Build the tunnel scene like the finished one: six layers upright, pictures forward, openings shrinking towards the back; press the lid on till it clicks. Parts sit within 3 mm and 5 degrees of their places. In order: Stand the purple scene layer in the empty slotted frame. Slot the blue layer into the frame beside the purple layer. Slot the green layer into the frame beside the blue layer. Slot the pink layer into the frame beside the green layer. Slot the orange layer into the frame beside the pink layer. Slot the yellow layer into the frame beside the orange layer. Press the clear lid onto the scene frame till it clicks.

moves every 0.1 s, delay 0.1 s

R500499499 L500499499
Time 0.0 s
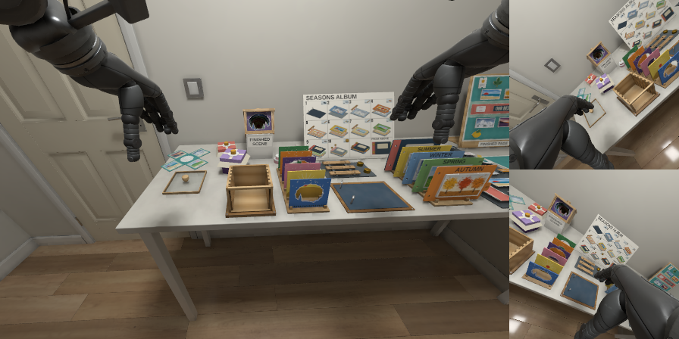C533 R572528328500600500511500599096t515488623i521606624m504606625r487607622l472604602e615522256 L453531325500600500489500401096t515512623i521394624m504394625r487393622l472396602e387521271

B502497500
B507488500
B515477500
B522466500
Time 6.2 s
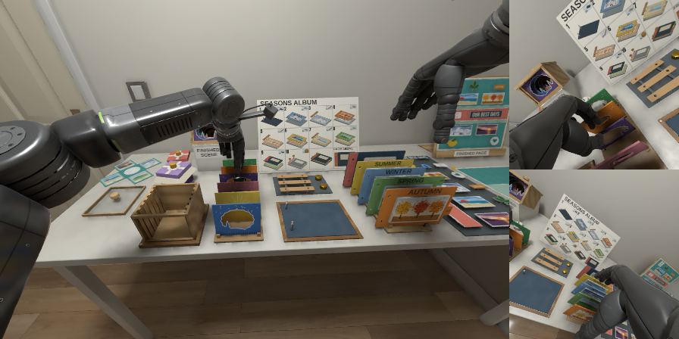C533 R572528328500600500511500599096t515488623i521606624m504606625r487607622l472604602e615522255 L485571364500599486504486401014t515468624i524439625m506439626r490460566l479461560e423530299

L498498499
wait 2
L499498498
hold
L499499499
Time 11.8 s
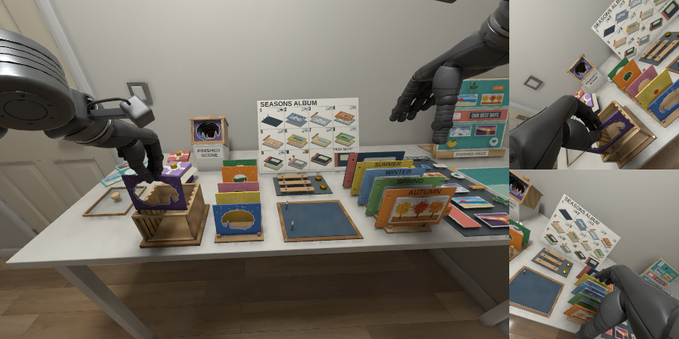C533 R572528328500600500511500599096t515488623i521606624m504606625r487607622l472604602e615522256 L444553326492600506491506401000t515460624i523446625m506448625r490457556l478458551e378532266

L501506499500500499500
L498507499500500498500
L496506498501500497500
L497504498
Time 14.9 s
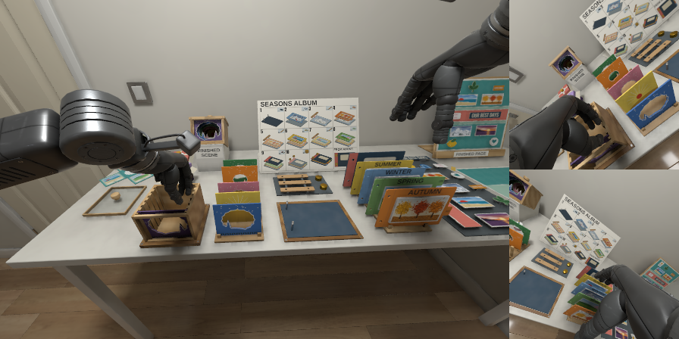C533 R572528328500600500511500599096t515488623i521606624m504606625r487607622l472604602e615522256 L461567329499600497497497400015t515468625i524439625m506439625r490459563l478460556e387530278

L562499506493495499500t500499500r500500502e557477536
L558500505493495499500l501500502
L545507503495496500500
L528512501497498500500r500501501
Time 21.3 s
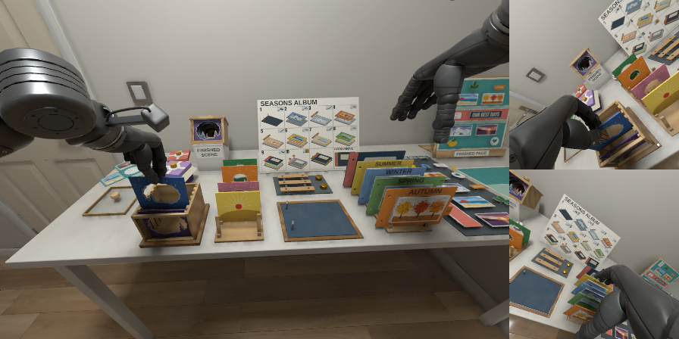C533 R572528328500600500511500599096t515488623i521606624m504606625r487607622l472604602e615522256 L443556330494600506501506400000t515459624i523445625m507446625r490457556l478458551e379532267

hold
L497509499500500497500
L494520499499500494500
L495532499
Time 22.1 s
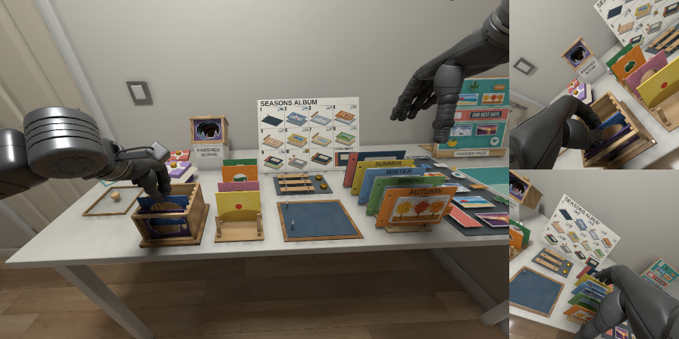C533 R572528328500600500511500599096t515488623i521606624m504606625r487607622l472604602e615522256 L442573330499600505501505400000t515459624i523445625m507446625r490457556l478458551e374540264

hold
L500500499
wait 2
L500500499t501493498i500504499m499504498
L500501499t501500500i500501500m500501500
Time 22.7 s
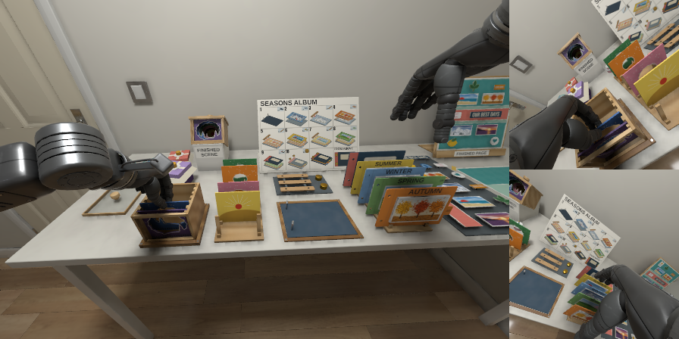C533 R572528328500600500511500599096t515488623i521606624m504606625r487607622l472604602e615522256 L442575330499600505501505400000t515459624i523445625m507446625r490457556l478458551e374541264

Lt500501500i500499500m500499500
L500498499t500501500i499498500m500498500
L500492499t500501500i500497500m500497500
L501486500t500502500i500497500m500497500
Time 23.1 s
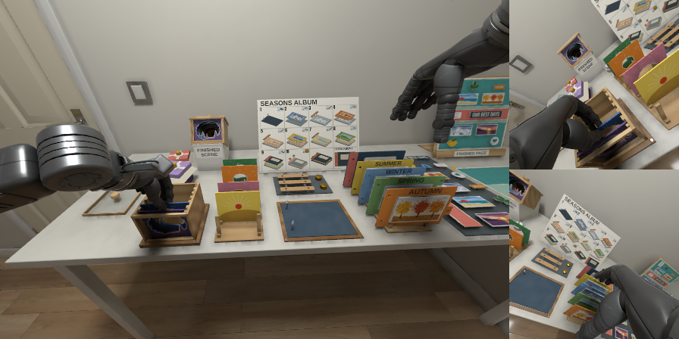C533 R572528328500600500511500599096t515488623i521606624m504606625r487607622l472604602e615522256 L442575330499600505501505400002t516461625i523444626m507444625r490457556l478458551e374541264

L505479504t500507500i500495500m500495500r500502504l501502503
L510476512499500500500i500497500l500501503
L520481525498500499500t499505500i500498500r500502507l501502506
L528491536497499500500l500501503e531480533
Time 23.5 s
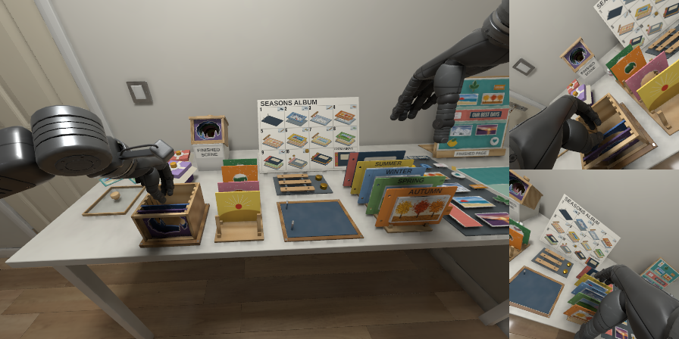C533 R572527328500600500511500599096t515488623i521606624m504606625r487607622l472604602e615522256 L444568333499600504501504400013t516467625i523439626m507439625r490459559l478459553e379536270

L533498543496499500500r500501504
L534499544496499500500l500500502
L533499544496499499500r500500502
L533498544497499499500r500500502
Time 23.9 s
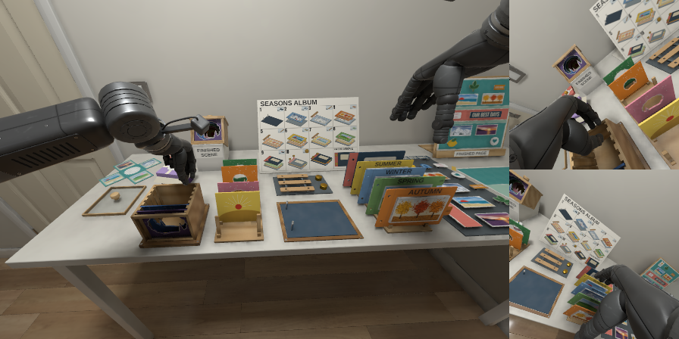C533 R572528328500600500511500599096t515488623i521606624m504606625r487607622l472604602e615522255 L456567350499600498502498400014t515468625i524439626m507439625r490460564l478460557e394531284

L534498544497500499500l500500502e549495532
L534499544497500500500e553496530
L533499545496499500500l501501502e556500527
L533499544497499499500e561502526
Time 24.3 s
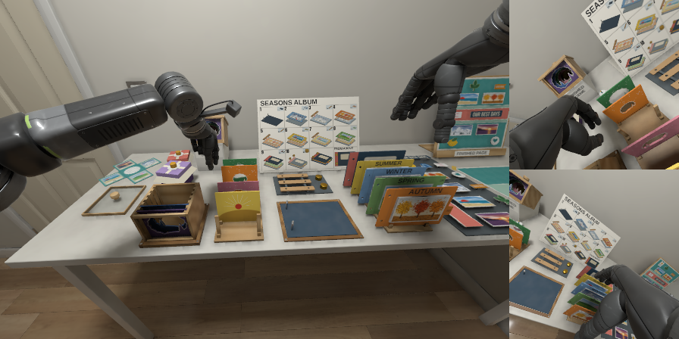C533 R572528328500600500511500599096t515488623i521606624m504606625r487607622l472604602e615522255 L469567367500600492503492400014t515468625i524439626m507439625r490460566l478460559e413529296

L531499541497499499500
L528499538498499500500
L522503530498500500500
L515511519499500500500
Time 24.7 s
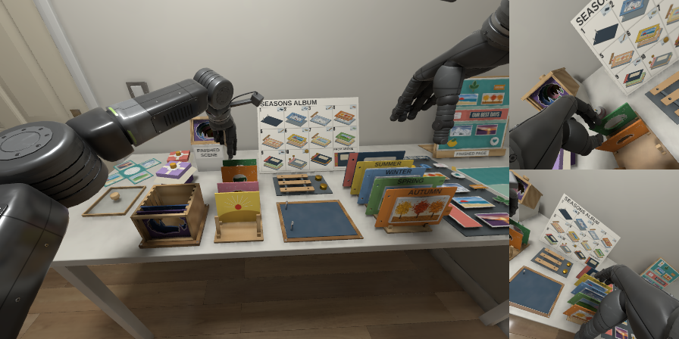C533 R572528328500600500511500599096t515488623i521606624m504606625r487607622l472604602e615522255 L481567383501599487504487401014t515468625i524439626m507439625r491460566l479461560e437532302

L507512509
L502507503
hold
hold
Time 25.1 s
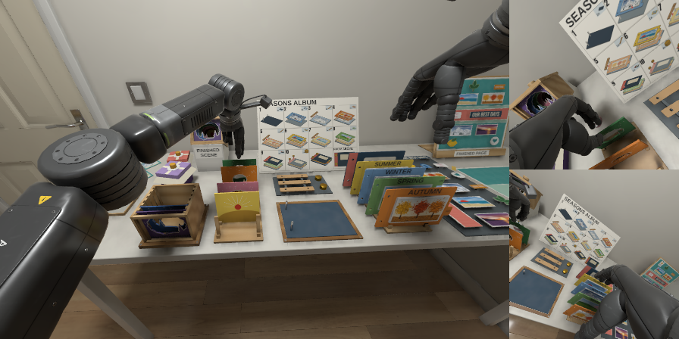C533 R572528328500600500511500599096t515488623i521606624m504606625r487607622l472604602e614522255 L484571387501599486504486401014t515468625i524439626m507439625r491460566l479461560e442534303

hold
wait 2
L498499499
L497499499
hold
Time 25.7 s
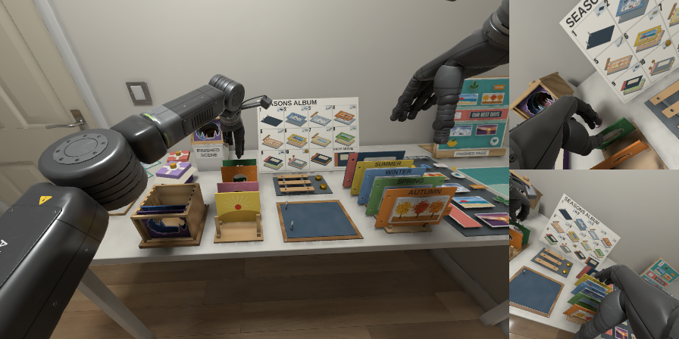C533 R572528328500600500511500599096t515488623i521606624m504606625r487607622l472604602e615522255 L484571387501599487504487401014t515468625i524439626m507439625r491460566l479461560e442534303

hold
hold
L500507497
L501514495499501500500t500496500i500504500m500503500
L500516496t500493500i500506500m500506500
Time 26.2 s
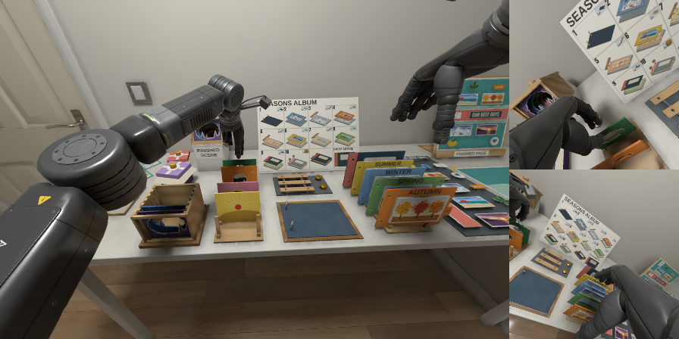C533 R572528328500600500511500599096t515488623i521606624m504606625r487607622l472604602e614522255 L484573386501599487504487401014t515468625i524439626m507439625r491460566l479461560e440536304

L499510497i500506500
L499504498t500494500i500506500m499506500
Lt500494500i500506500m499506500
Lt500495498i500503499m500502499l500500499
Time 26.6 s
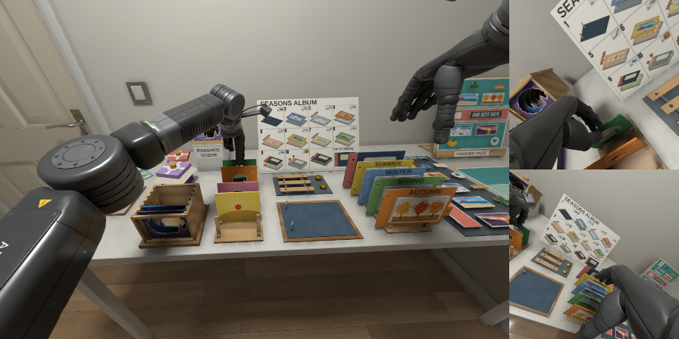C533 R572528328500600500511500599096t515488623i521606624m504606625r487607622l472604602e615522255 L484576386501599486503486401001t515461625i524445626m506445626r491460566l479461560e439537304

Lt501490496i499505497m500503497r500499498l500500498
Lt502484493i498507496m500505496r500500497l500500497
L499498499l501500497
L499492500i498508497m499507498r499500497
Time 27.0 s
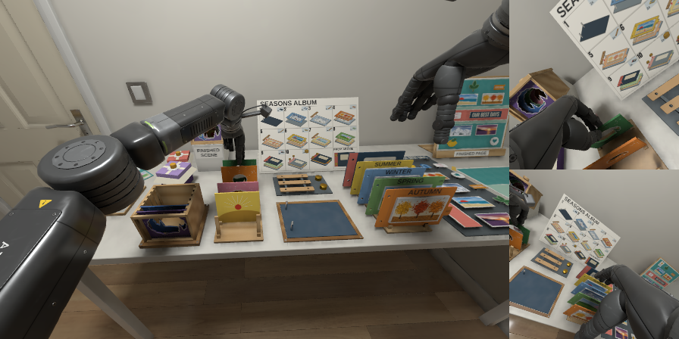C533 R572528328500600500511500599096t515488623i521606624m504606625r487607622l472604602e615522255 L484577386500599486503486401000t515460624i524446626m507446625r491460564l479461558e439537304

L499484500t502486495m499507497r499500497l501499497
L499472502
L498461503501500500500r500500497l500500498
L499452499505501500500r500499497l500500498
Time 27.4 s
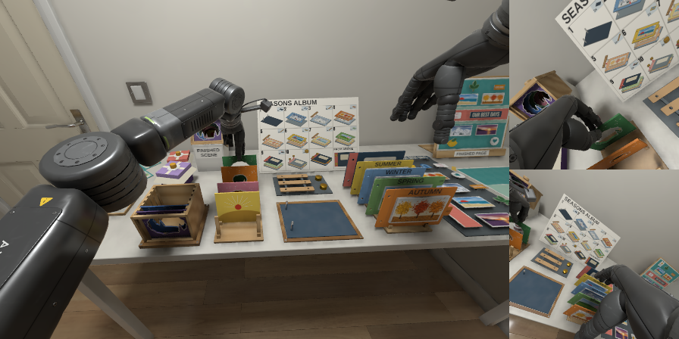C533 R572528328500600500511500599096t515488623i521606624m504606625r487607622l472604602e615522255 L484569387500599486503486401000t515460624i524447626m506446625r490460560l479460555e445534303

Re499500501 L498446493510502500500e490473490
L492448483514503501500e463470487
L484455473514503501500r500499498l500499498
L474472464510503501500
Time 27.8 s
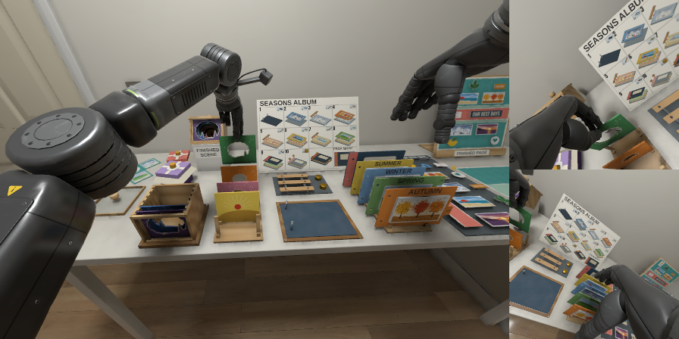C533 R572528328500600500511500599096t515488623i521606624m504606625r487607622l472604602e614522255 L483550384499600499500499400000t515460624i524447626m506446625r490459558l479460553e433523298

L467488458504501501500
L463500455501500502500
L462503454i497508496r500498499l500499500e447500478
L462503454499500502500e451501475
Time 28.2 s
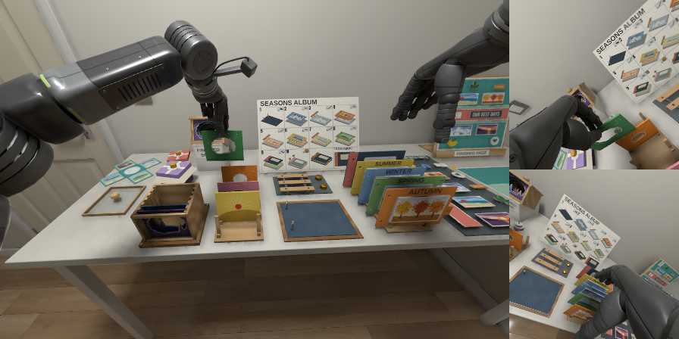C533 R572528328500600500511500599096t515488623i521606624m504606625r487607622l472604602e615522255 L471545368497600507499507400000t515460624i524447626m506446625r490458556l478459551e410521290

L462503454e455503474
L463503455498500502500e458506473
L463503456499500502500e460508472
L464503457499500502500e463511472
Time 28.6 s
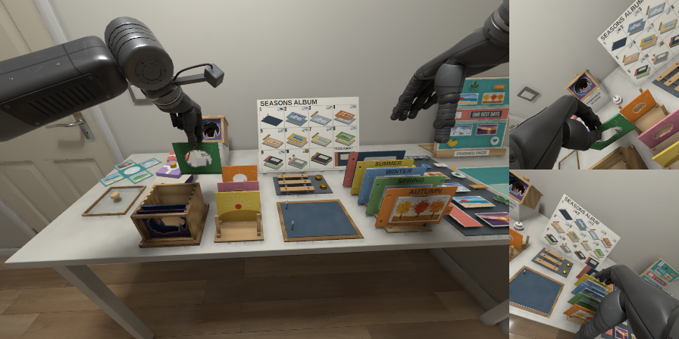C533 R572528328500600500511500599096t515488623i521606624m504606625r487607622l472604602e615522255 L456547351495600506499506400000t515460624i523447625m506446625r490457556l478458551e393523279

L466503459499500502500e467511472
L473503467
L480501476
L489500487499500501500
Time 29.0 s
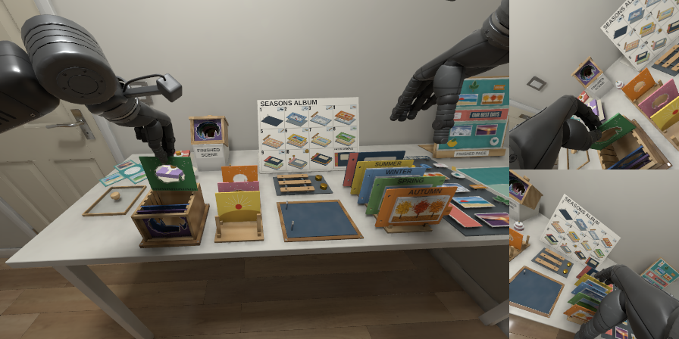C533 R572528328500600500511500599096t515488623i521606624m504606625r487607622l472604602e615522256 L445548337493600506499506400000t515460624i523447625m506446625r490457556l478458551e382527270

L496499494
hold
hold
hold
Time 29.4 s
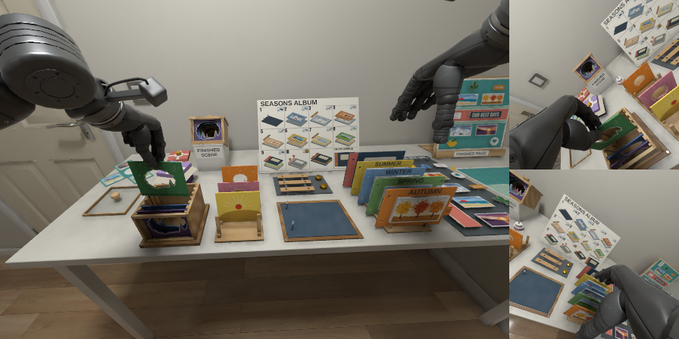C533 R572528328500600500511500599096t515488623i521606624m504606625r487607622l472604602e615522255 L443549335492600506499505400000t515460624i523447625m506446625r490457556l478458551e381527269

hold
hold
L501499499
hold
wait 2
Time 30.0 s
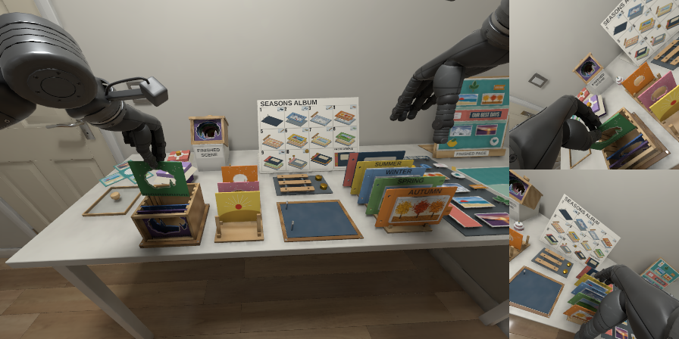C533 R572528328500600500511500599096t515488623i521606624m504606625r487607622l472604602e615522255 L443548335492600505499505400000t515460624i523447625m506446625r490457556l478458551e382527269

L502500499500497502500
L503501499500494504500
L503503499501495504500
L501504499
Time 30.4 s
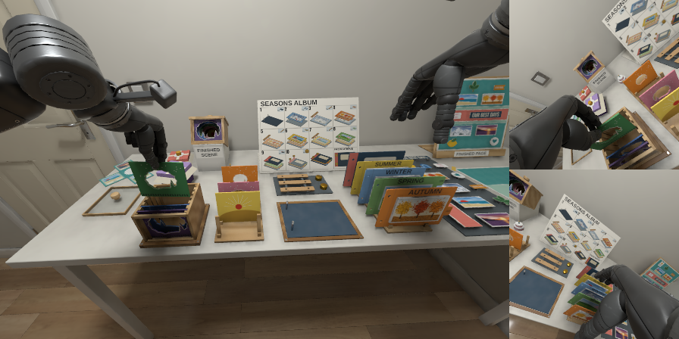C533 R572528328500600500511500599096t515488623i521606624m504606625r487607622l472604602e615522255 L444549335489599505504506400000t515460624i523447625m506446625r490457556l478458551e384526270

L500505499500499501500
L499505499
L501505499
L502505499
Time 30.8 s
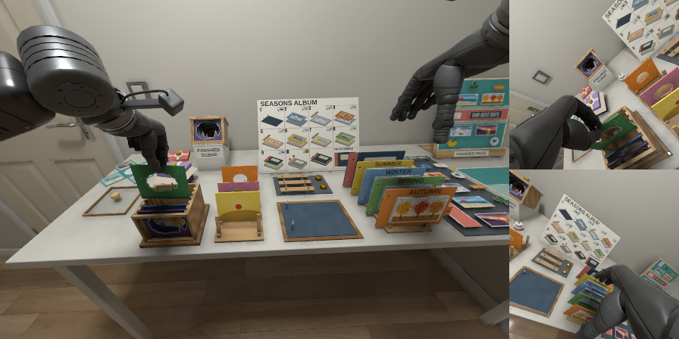C533 R572528328500600500511500599096t515488623i521606624m504606625r487607622l472604602e615522255 L444552335488599505505506400000t515460624i523447625m506446625r490457556l478458551e384526271

L502506499
L501507499500500499500
L498507499500500498500
L497506499500500497500
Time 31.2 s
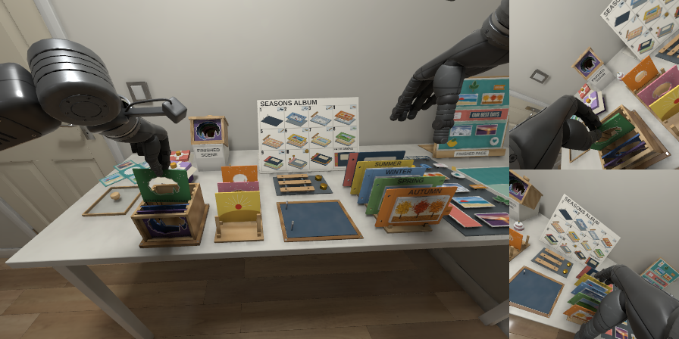C533 R572528328500600500511500599096t515488623i521606624m504606625r487607622l472604602e615522255 L444555335489599505505506400000t515460624i523447625m506446625r490457556l478458551e383528271

L497503498
hold
L500499499
hold
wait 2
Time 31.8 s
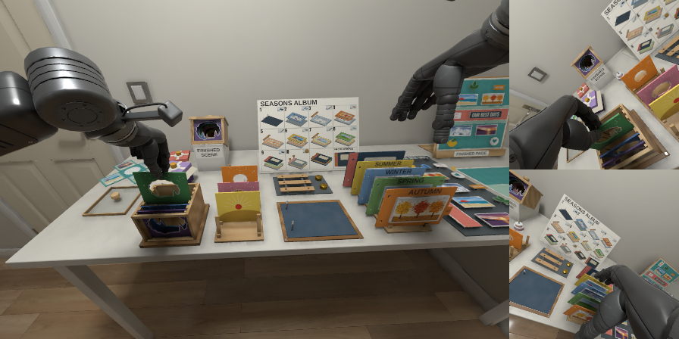C533 R572528328500600500511500599096t515488623i521606624m504606625r487607622l472604602e615522255 L443556335491599505505505400000t515460624i523447625m506446625r490457556l478458551e382529270

L497509499501500497500
L495520498501500495500
L495532498500500495500
L497536499e492515496
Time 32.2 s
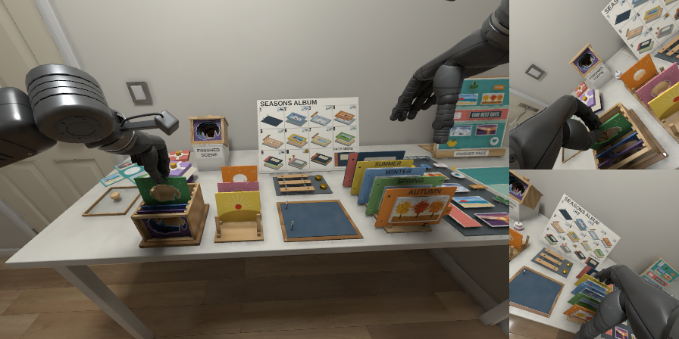C533 R572528328500600500511500599096t515488623i521606624m504606625r487607622l472604602e615522255 L442563335495600506505506400000t515460624i523447625m506446625r490457556l478458551e379534268

L499536499e493513497
L500532499e495510498
L501520499
Lt501486495i499508498
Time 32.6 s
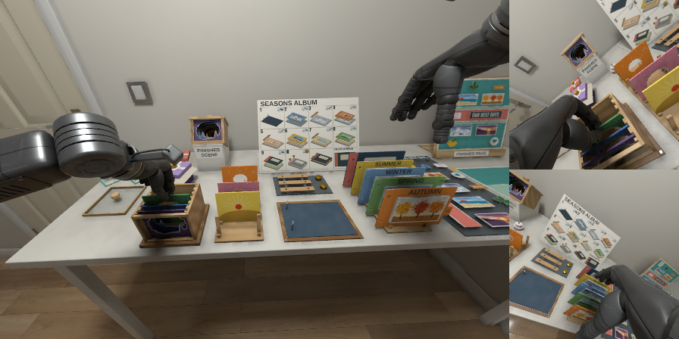C533 R572528328500600500511500599096t515488623i521606624m504606625r487607622l472604602e615522255 L442575335496600505505505400000t515460624i523447625m506446625r490457556l478458551e377538268

hold
hold
hold
L500500499t501493498i499504499m500503499
L500501499t500499500i500499500m500501500
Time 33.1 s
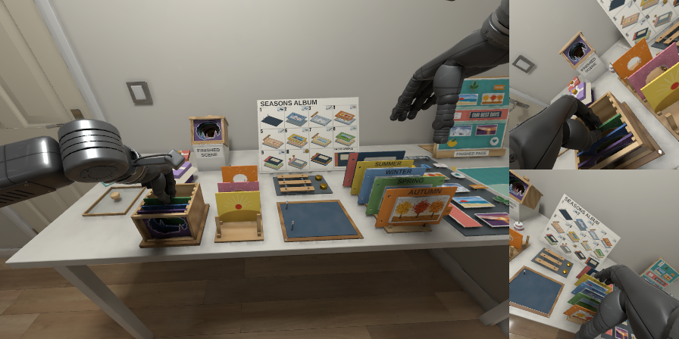C533 R572528328500600500511500599096t515488623i521606624m504606625r487607622l472604602e615522255 L442575335496600505505505400000t514460624i524447626m506446625r490457556l478458551e377538268

Lt500501500m500499500
L500498499t500501500i500498500m500498500
L500492499t500502499i500498499m500497499
L501486499t500503500i500497500m500497500
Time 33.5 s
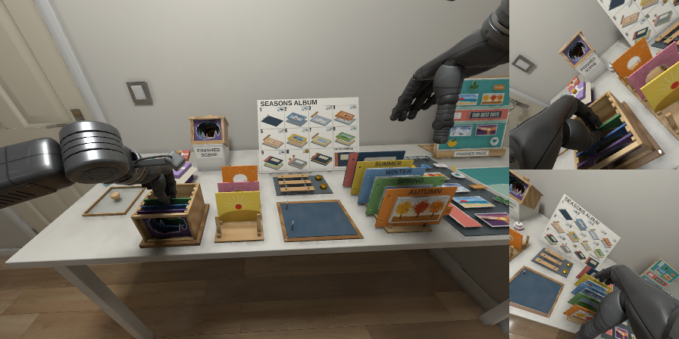C533 R572528328500600500511500599096t515488623i521606624m504606625r487607622l472604602e615522255 L442576335496600505505505400002t514462625i524445626m506444626r490457556l478458551e377538268

L506479501t500506500i500493500m500494500r500502504l501502502
L513475504499501500500i500494500m500496500l501503503
L528480511497501499500m500497500r500502507l500502505
L541490517495500499500t501501500r500500504l500501504
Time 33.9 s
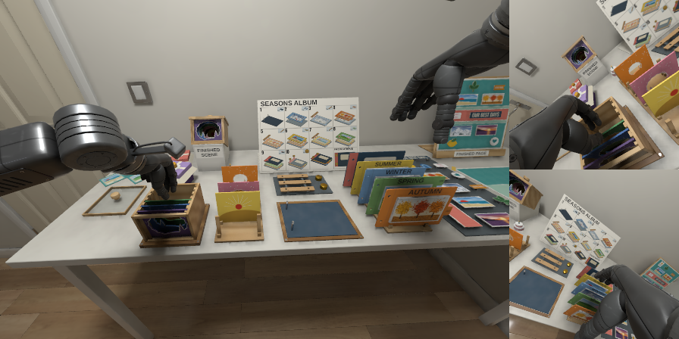C533 R572528328500600500511500599096t515488623i521606624m504606625r487607622l472604602e615522256 L445568336496600504505505400013t514467625i524439626m506439625r490459559l479461554e381533272

L549497521494500499500r500500504e542480536
L551499521494500499500l501500502e545482534
L551498521494500498500r500500502e547486532
L550499520494500498500i500501500r500500502l500500502e548491530
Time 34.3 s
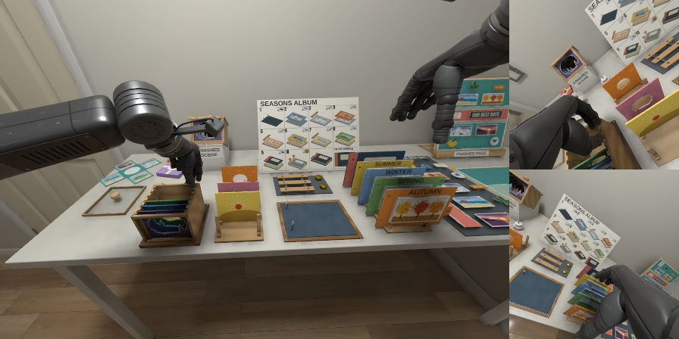C533 R572528328500600500511500599096t515488623i521606624m504606625r487607622l472604602e615522255 L464567344498600496505496400014t515468624i524438626m506439625r490459564l479461557e398527285

L548499520494500498500e548495527
L546501519495501498500r500501501e546498523
L534507513496501499500l500500501
L521512506498500499500
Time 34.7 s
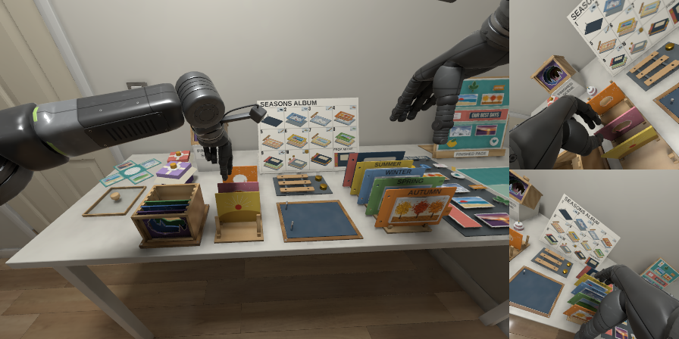C533 R572528328500600500511500599096t515488623i521606624m504606625r487607622l472604602e614522255 L482567352500599488504488401014t515468624i524439626m506439625r490459566l478461559e415525295

L508510501
hold
hold
hold
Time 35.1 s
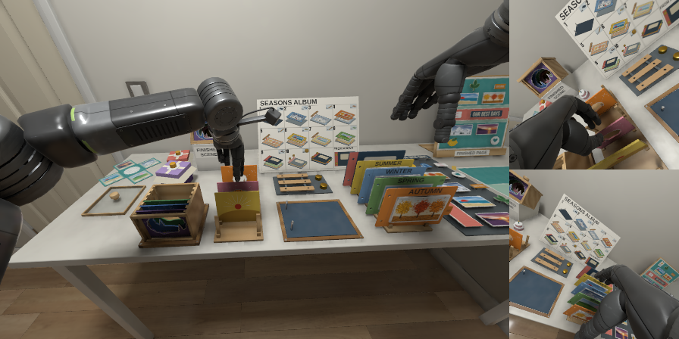C533 R572527328500600500511500599096t515488623i521606624m504606625r487607622l472604602e615522255 L486571352500599486504486401014t515468624i524439626m506439625r490460566l478461560e417526296

hold
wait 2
L498499499
hold
hold
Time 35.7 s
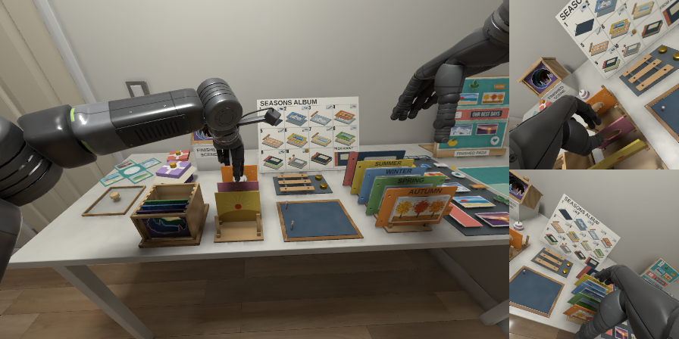C533 R572528328500600500511500599096t515488623i521606624m504606625r487607622l472604602e614522255 L486571353500599487504486401014t515468624i524439626m506439625r490460566l478461560e417526296

hold
L500507499
L500514498t500497500i500504500m500503500
L500516498499500500500t500495500i500506500m500505500
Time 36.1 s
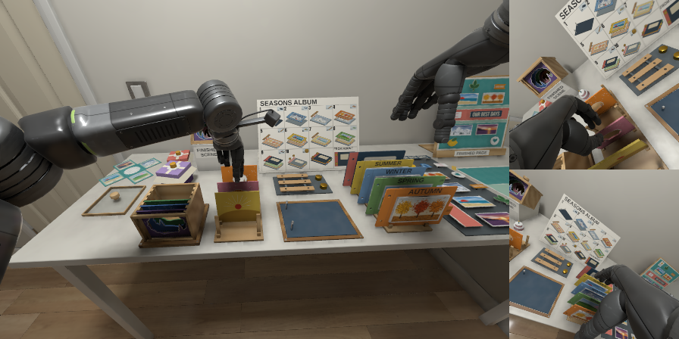C533 R572528328500600500511500599096t515488623i521606624m504606625r487607622l472604602e614522255 L486573352500599487504487401013t515467625i524440626m506439625r490460566l478461560e416527296

L499510498t500495500i500506500m500505500
L499504498t500495500i500506500m500505500
Lt500495500i500506500m500505500
Lt500495500m500505500
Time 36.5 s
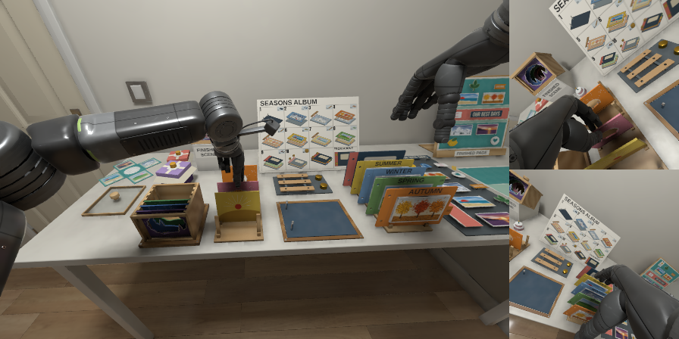C533 R572528328500600500511500599096t515488623i521606624m504606625r487607622l472604602e615522255 L486576352500599486504486401001t515462625i524446626m507445625r490460566l478461560e416529296

Lt500496498i499503498m500501499
Lt501491496i498505497m499502498r500500498l501499498
L500499499t501485494i498507497m499504497r500500497
L500493500t502483494i499505497m499505497l501499497
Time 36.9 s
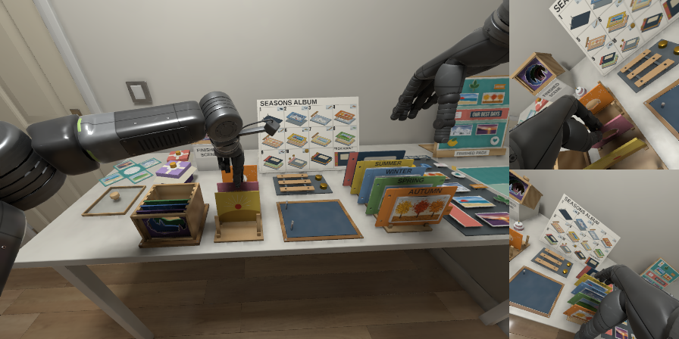C533 R572528328500600500511500599096t515488623i521606624m504606625r487607622l472604602e614522255 L486576352500599486504486401000t515462624i523449626m506447624r490460564l479461558e416529296

L499484501t502483494i499506497m500505498r500500497
L499470503r500500497l500500498
L499459503502501500500l500500498e508482495
L500448499506502501500i499504498r500500497l500500498e505476490
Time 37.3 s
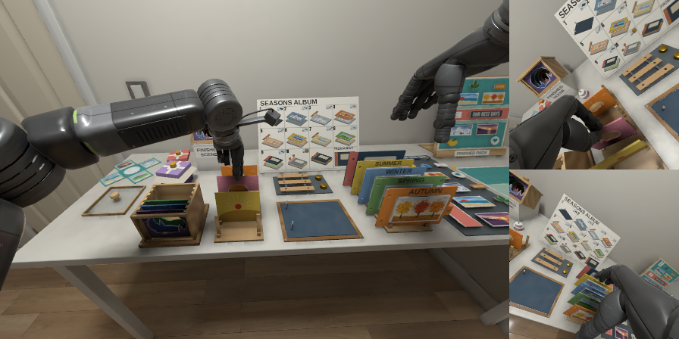C533 R572528328500600500511500599096t515488623i521606624m504606625r487607622l472604602e615522255 L486567353500599486504486401000t514462624i524450625m506447625r491460561l479460555e418525295

L498445493511502501500e499475487
L488447487514502502500m499506497r499499497l500499498e487479483
L474458483513502502500e473485479
L459476483509502503500
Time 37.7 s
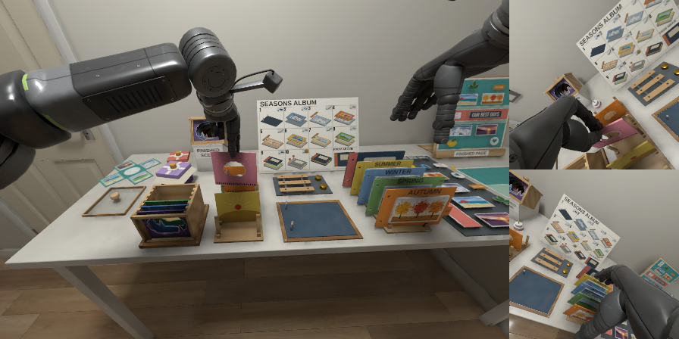C533 R572528328500600500511500599096t515488623i521606624m504606625r487607622l472604602e614522255 L481548350498600502501502400000t514462624i524450625m506447625r490459558l478459553e413517289

L448492483504501503500r500499498l500499498
L443502484
L443504485500500502500
L445504485499500503500t503484494r500498499e460514474
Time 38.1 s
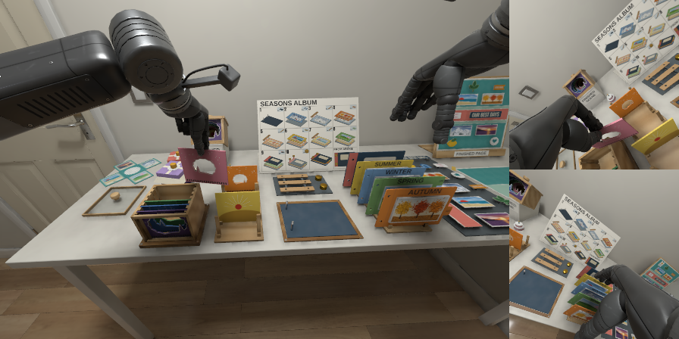C533 R572528328500600500511500599096t515488623i521606624m504606625r487607622l472604602e615522255 L461547345495600506500506400000t514462624i524450625m506447625r490458556l478458551e396521280

L448504485499500503500e465513474
L459503488
L470502491500500502500
L484501495
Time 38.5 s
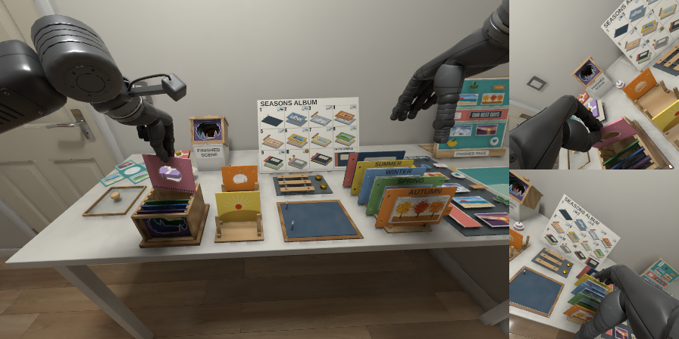C533 R572528328500600500511500599096t515488623i521606624m504606625r487607622l472604602e615522256 L444548340492600506500506400000t514462624i524450625m506447625r490457556l478458551e385526272

hold
hold
hold
hold
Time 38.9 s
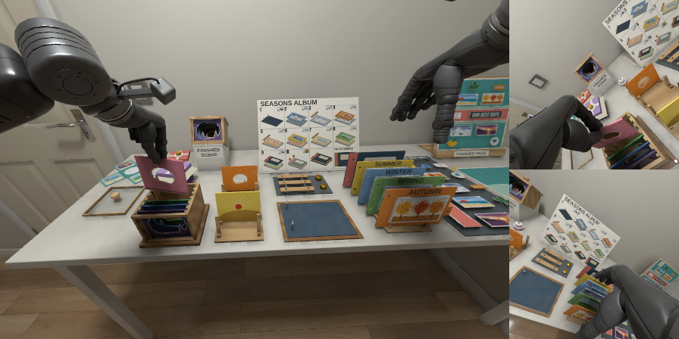C533 R572528328500600500511500599096t515488623i521606624m504606625r487607622l472604602e615522255 L443549340491599506500506400000t514462624i524450625m506447625r490457556l478458551e384526271

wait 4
L501499498501495500500
L501500499502489500500
L501500499503486501500
L501500499502486501500
